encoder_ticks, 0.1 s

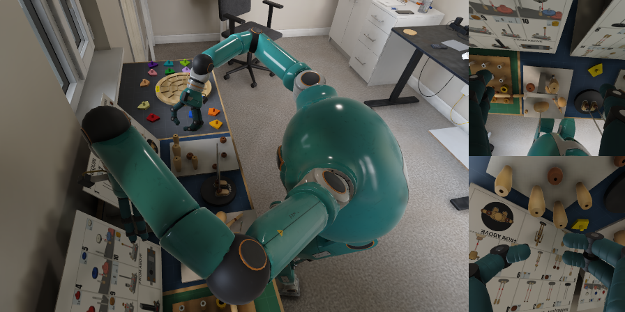R joints 111 77 -69 116 99 -57 -86, 528 -93 160, 26 50 -83, -88 48 1, 34, tips 0 -27 130, 12 25 130, -12 25 131. L joints 144 87 -89 93 -66 105 -31, 499 322 289, 0 0 -100, 36 -93 0, 126, tips 0 75 145, 12 -74 147, -12 -74 147. Torso joints 353. Base. Camera 258 621 822, 7 -68 -73, -99 -14 4
3310,2926,1266,3364,3171,1395,1067,34,0,-27,130,12,25,130,-12,25,131,3687,3033,1031,3102,1294,3246,1698,126,0,75,145,12,-74,147,-12,-74,147,353,0,0,2048

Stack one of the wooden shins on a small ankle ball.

3224,2912,1271,3265,3218,1433,851,34,0,-27,130,12,25,130,-12,25,131,3687,3033,1031,3102,1294,3247,1698,126,0,75,145,12,-74,147,-12,-74,147,353,0,0,2048
